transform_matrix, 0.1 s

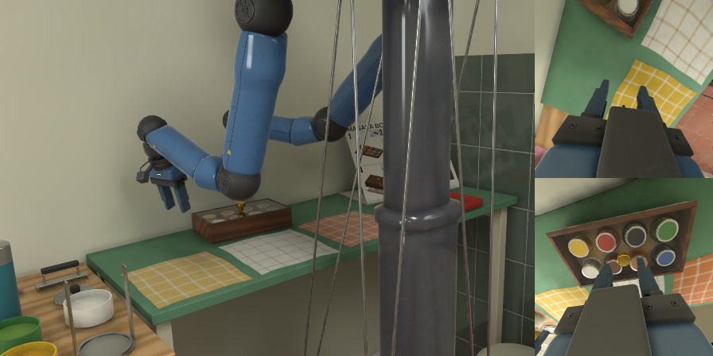R 586 13 122, 0 0 -100, -6 -100 0, 45. L 493 264 148, 8 -25 -97, -95 -30 0, 52. Base. Camera -848 817 537, 82 -52 -22, -54 -84 -6
right matrix: 0.998 -0.064 -0.003 0.586 -0.064 -0.998 -0.003 0.013 -0.003 0.003 -1.000 0.122; gripper: 0.045
left matrix: 0.289 -0.954 0.079 0.493 -0.922 -0.300 -0.245 0.264 0.258 -0.002 -0.966 0.148; gripper: 0.052
base: 0.000 0.000 0.000

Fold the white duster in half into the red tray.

right matrix: 0.999 -0.043 -0.001 0.584 -0.043 -0.999 0.006 0.012 -0.001 -0.006 -1.000 0.122
left matrix: 0.285 -0.955 0.079 0.491 -0.924 -0.295 -0.242 0.263 0.254 -0.004 -0.967 0.149; gripper: 0.048
